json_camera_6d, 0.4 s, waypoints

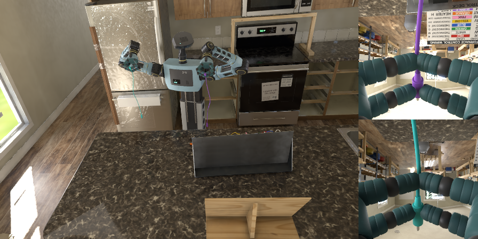R -338 -336 1800, -3 93 -37, 99 -2 -13, 0, tips 19 -4 108, 19 6 108, -19 9 107, -19 -10 107. L 165 -266 1618, -11 93 -36, 98 4 -20, 0, tips 19 4 107, 19 -6 108, -19 -9 108, -19 9 107. Base. Camera 1146, -8 -84 -54
{"right": {"position": [-0.338, -0.336, 1.800], "rotation": [0.126, 0.367, 0.922, 0.992, -0.019, -0.128], "gripper": 0.000, "thumb": [0.019, -0.004, 0.108], "index": [0.019, 0.006, 0.108], "middle": [-0.019, 0.009, 0.107], "ring": [-0.019, -0.010, 0.107]}, "left": {"position": [0.165, -0.266, 1.618], "rotation": [0.170, 0.374, 0.912, 0.979, 0.039, -0.199], "gripper": 0.000, "thumb": [0.019, 0.004, 0.107], "index": [0.019, -0.006, 0.108], "middle": [-0.019, -0.009, 0.108], "ring": [-0.019, 0.009, 0.107]}, "base": [0.000, 0.000, 0.000]}

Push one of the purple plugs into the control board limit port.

{"right": {"position": [-0.337, -0.336, 1.800], "rotation": [0.126, 0.367, 0.922, 0.992, -0.018, -0.128], "gripper": 0.000, "thumb": [0.019, 0.008, 0.097], "index": [0.019, -0.013, 0.089], "middle": [-0.019, -0.008, 0.091], "ring": [-0.019, 0.007, 0.091]}, "left": {"position": [0.165, -0.267, 1.618], "rotation": [0.170, 0.374, 0.912, 0.979, 0.039, -0.198], "gripper": 0.000, "thumb": [0.019, -0.009, 0.096], "index": [0.019, 0.013, 0.090], "middle": [-0.019, 0.009, 0.090], "ring": [-0.019, -0.008, 0.091]}, "base": [0.016, 0.004, 0.000]}
